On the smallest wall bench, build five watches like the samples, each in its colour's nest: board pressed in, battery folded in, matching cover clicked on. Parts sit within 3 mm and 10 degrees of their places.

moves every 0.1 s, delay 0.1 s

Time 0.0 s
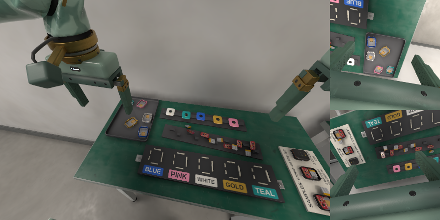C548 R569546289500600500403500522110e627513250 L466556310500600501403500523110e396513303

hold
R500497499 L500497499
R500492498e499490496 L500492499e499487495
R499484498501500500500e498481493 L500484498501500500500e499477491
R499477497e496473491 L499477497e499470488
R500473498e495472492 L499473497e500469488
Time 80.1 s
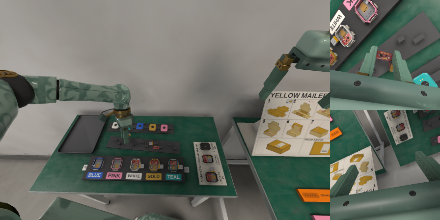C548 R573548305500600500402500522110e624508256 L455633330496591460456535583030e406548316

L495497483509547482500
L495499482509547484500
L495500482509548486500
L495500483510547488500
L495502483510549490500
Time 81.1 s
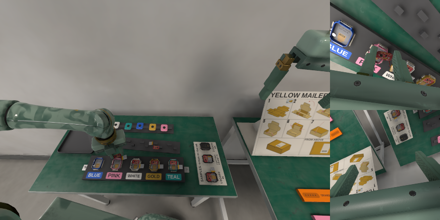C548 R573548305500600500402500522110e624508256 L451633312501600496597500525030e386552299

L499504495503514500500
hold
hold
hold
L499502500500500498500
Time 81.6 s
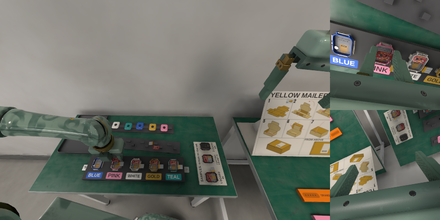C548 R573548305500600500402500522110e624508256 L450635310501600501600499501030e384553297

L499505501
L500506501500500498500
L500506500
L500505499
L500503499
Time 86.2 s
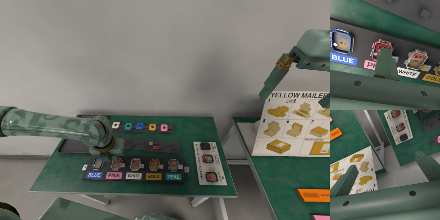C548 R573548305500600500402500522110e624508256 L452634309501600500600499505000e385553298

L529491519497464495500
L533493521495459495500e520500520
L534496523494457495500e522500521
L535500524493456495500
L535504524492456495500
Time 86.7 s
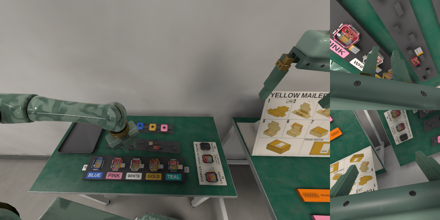C548 R573548305500600500402500522110e624508256 L466630319509600497579494561025e394553307

L534506523492458495500
L532509521491460496500
L526511517492468496500
L519512512494477497500
L509508506497488499500
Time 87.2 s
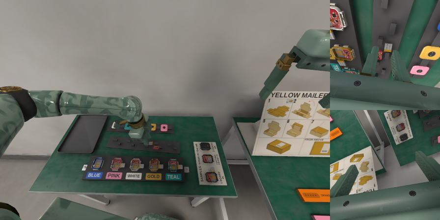C548 R573548305500600500402500522110e624508256 L482634330521598493519503598025e406558314

L503503501
hold
hold
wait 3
L499499499
hold
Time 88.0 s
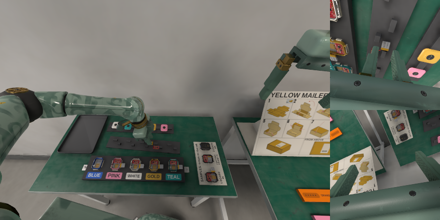C548 R573548305500600500402500522110e624508256 L485636332522597493509505599025e408559315

hold
L500500500
hold
L501502499
L503506499501500502500
L503509499
L503509499
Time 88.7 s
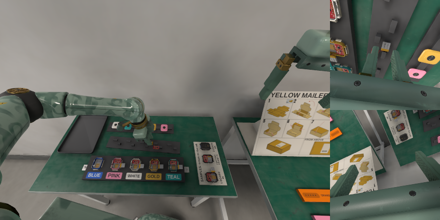C548 R573548305500600500402500522110e624508256 L485637332521597493509505599025e409560315

L502508499
L501506499
L500504499
L500502500
L501501500
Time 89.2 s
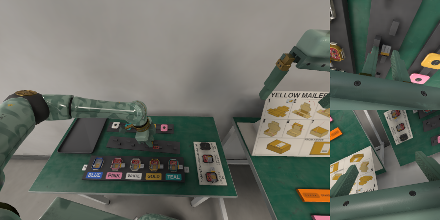C548 R573548305500600500402500522110e624508256 L486641331521598493509505599025e411562315

L501501500
hold
hold
L500499499500500500488
hold
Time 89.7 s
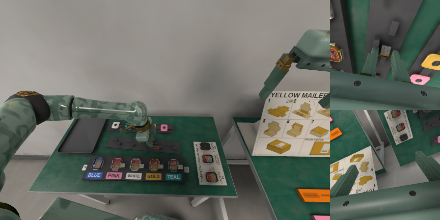C548 R573548305500600500402500522110e624508256 L486642331521598493509505599025e411562315

hold
L499500500
L499500500500500500497
hold
hold
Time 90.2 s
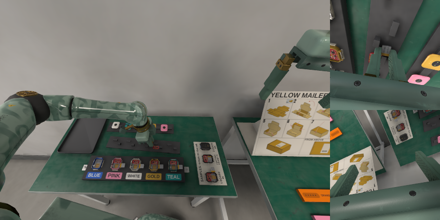C548 R573548305500600500402500522110e624508256 L486642331521598493509505599016e411562315

L500496500
L500492500
L500488500
L499486499501502500500
L495486497502509501500
L490487493504518501500
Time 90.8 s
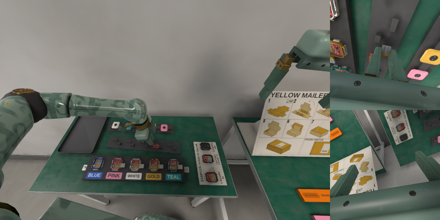C548 R573548305500600500402500522110e624508256 L486637331520598494510504599016e410560315

L482488490506530502500
L476488487508539502500
L473489485508545502500e481488491
L473491485508547503500
L472492485507549503500
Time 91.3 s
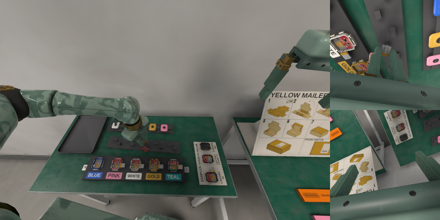C548 R573548305500600500402500522110e624508256 L477631326514599495561495579016e403555312

L472494484506548503500
L471495484505549504500
L471496484504549504500
L472498485503550504500
L472499485502550505500
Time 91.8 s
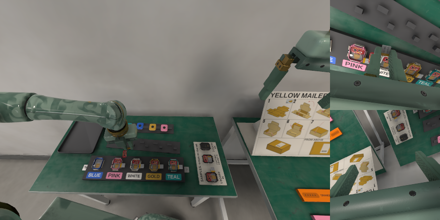C548 R573548305500600500402500522110e624509256 L462628318504600497600496503016e393552306

L472500484501549505500
L472502484499549505500
L472504484498548505500
L472505485498548505500
L473506485497547505500
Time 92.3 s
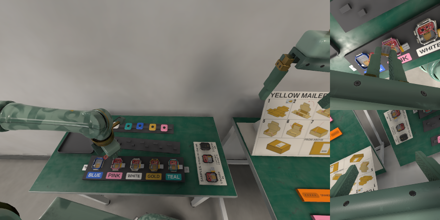C548 R573548305500600500402500522110e624508256 L447629310493600499565503424016e384551298

L475508486496544505500
L480509489496536504500
L485509492497526503500e495498494
L492506495499514502500
hold
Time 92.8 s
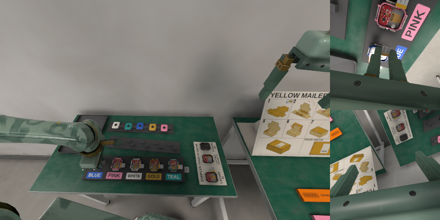C548 R573548305500600500402500522110e624508256 L436633304485599500501500400016e379551291

hold
hold
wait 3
L500500501
hold
L500499500
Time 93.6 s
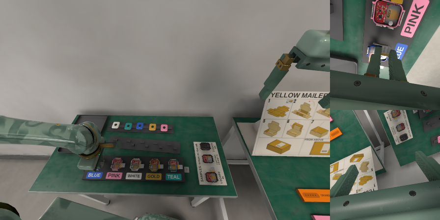C548 R573548305500600500402500522110e624508256 L435634304485599501497500400016e379550291

hold
L500500499
L500503499499500500500
L500507500498501501500
L500508500
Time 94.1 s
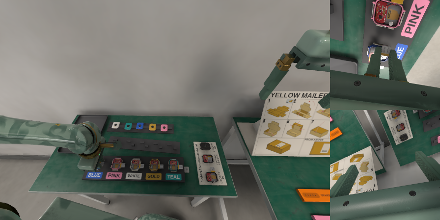C548 R573548305500600500402500522110e624508256 L435634304485599501497500400016e379550291

L501508499500500500500
L500506499
L500504499
L500502500
L500501500500500500505
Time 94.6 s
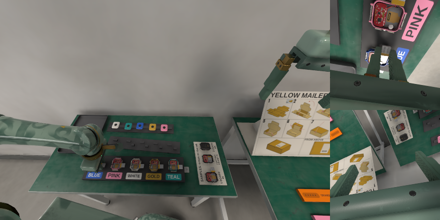C548 R573548305500600500402500522110e624508256 L435638304484599500497499400016e381552292

hold
hold
hold
L500498500
L500495500
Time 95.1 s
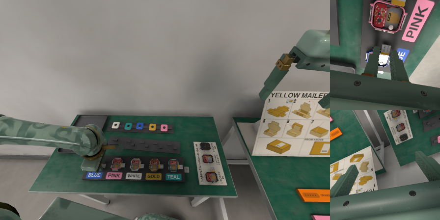C548 R573548305500600500402500522110e624508256 L435638304484599500497499400021e381552292

L499492500
L494494504500501496500
L490498508500501492479
L490500508500501492500e488485485
L494500504e495488495
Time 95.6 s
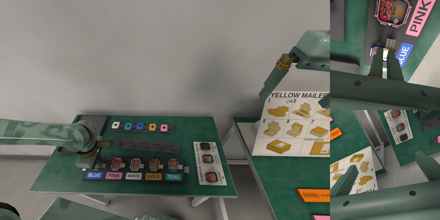C548 R573548305500600500402500522110e624508256 L433636306491600500496499400000e377550288

hold
hold
hold
hold
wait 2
L500499500501489499500
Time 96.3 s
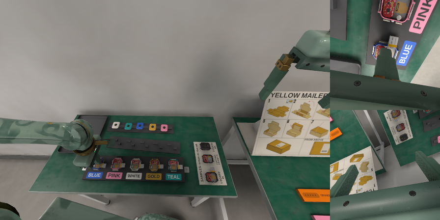C548 R573548305500600500402500522110e624508256 L432636307493600500495499400000e376547287

L499499500501477499500
L498500501502463499500
L498500502502453499500
L498500502502447498500
L498499501502445498500
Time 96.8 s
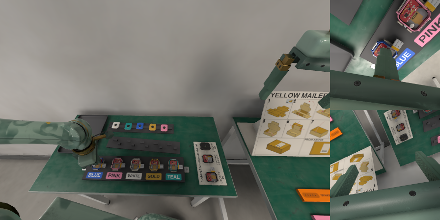C548 R573548305500600500402500522110e624508256 L431636307495600499542501409000e375547285

L497500501502445499500
L498500502502448499500
L498500501502456499500
L498500501502466499500
L499504500501481499500
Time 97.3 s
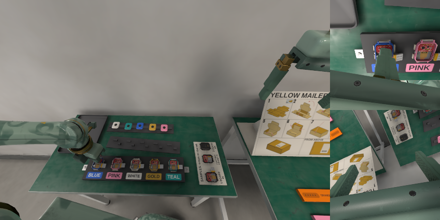C548 R573548305500600500402500522110e624508256 L430636308499600500596501472000e374546282

L500507500
L500507500500499500500
L500505500e502499505
L500503499
L500503499
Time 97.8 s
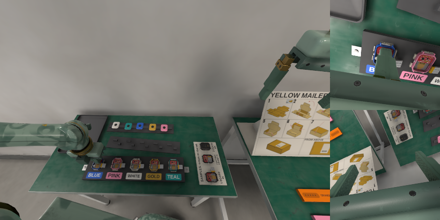C548 R573548305500600500402500522110e624508256 L430639308500600501600500496000e374547283

L500504499
L500506499
L500507499
L500507499
L500508499
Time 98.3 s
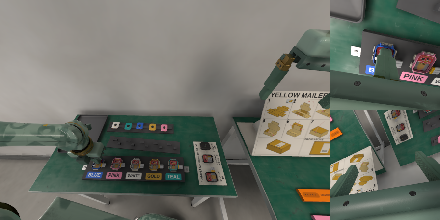C548 R573548305500600500402500522110e624508256 L430639309499600501600501496000e374547284

L500509499
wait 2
L499504499
L499499499
L499492499
L500486499500499501500
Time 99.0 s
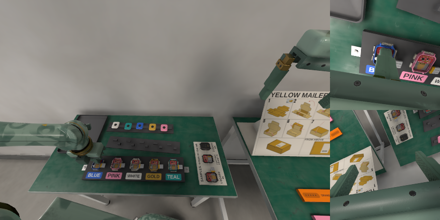C548 R573548305500600499402500522110e624508256 L430638308500600501600500496000e374546283

L502486499500492504500
L505492499500482507525
L507495498502470511500
L509496496503461515500
L510497496506457518500
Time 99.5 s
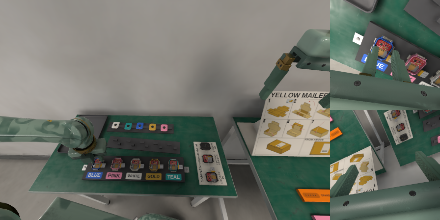C548 R573548305500600500402500522110e624508256 L432634307487599500595512527025e376547287

L511498496509454519500e537508545
L511499496513454519500e542505544
L510499495516455520500
L510500495518457519500
L510501496519461518500
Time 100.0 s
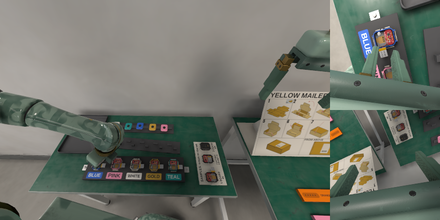C548 R573548305500600500402500522110e624508256 L437633305456590498539522589025e396551309

L508502497517469515500
L506502498513478511500
L503501498507488506500
L501500498503496502500
hold
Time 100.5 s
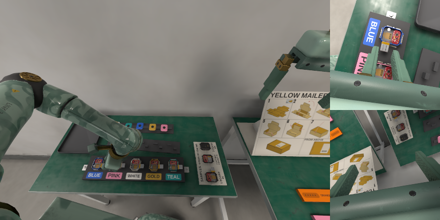C548 R573548305500600500402500522110e624508256 L440634305440580496497503600025e415551320

hold
L496504499501502499500
L493508499502504499500
L492510499
L494509499
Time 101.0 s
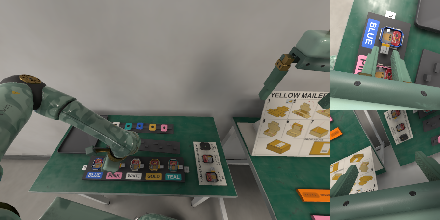C548 R573548305500600500402500522110e624508256 L438636304440580500500501600025e413552319

L496506499
L497504499
L498502500
hold
hold
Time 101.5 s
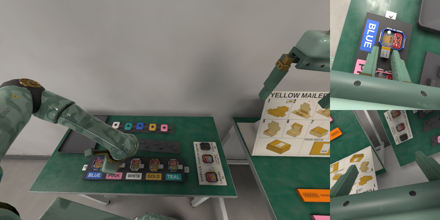C548 R573548305500600500402500522110e624508256 L436639304440580500501501600025e412554318

L500500499500500499488
hold
hold
hold
L500499500500500496497
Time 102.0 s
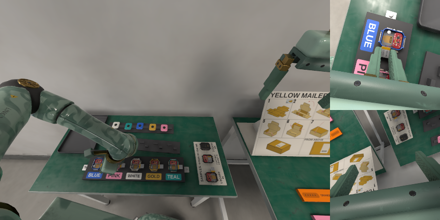C548 R573548305500600500402500522110e624508256 L436639304441581500501501600016e411554318

L500499500500500490500
L499498500501500485500
L499498499501500482500
L499497500500500480500
L499497500500500480500
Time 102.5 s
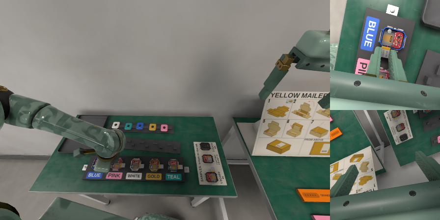C548 R573548305500600500402500522110e624508256 L437638304461592500501500600016e398553310

L499498500500500480500
L499498499500500480500
L499498499500500480500
L499498499500500481500
L499498499500500481500
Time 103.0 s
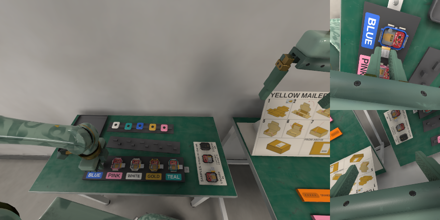C548 R573548305500600500402500522110e624508256 L437637304496600500501500600016e379549291

L499498499500500480500
L498498499500500480500
L498498499500500480500
L498499499500500480500
L499499499499500481500
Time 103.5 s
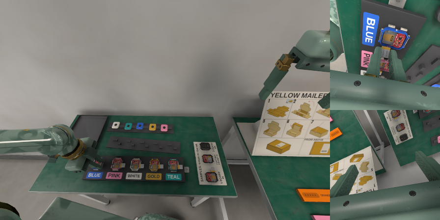C548 R573548305500600500402500522110e624508256 L436636304527596500501500600016e370543273

L499499499499500483500
L499499500500500487500
L499499500500500493500
L500499500500500497509
hold
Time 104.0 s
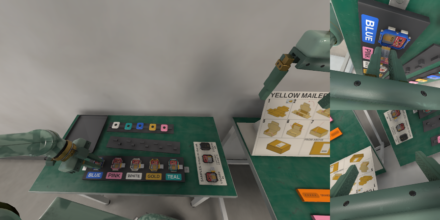C548 R573548305500600500402500522110e624508256 L435636304551586499501500600016e368541267

hold
L500500499
L501500499500501501500
L505499499500501505500
L509498499500500511509
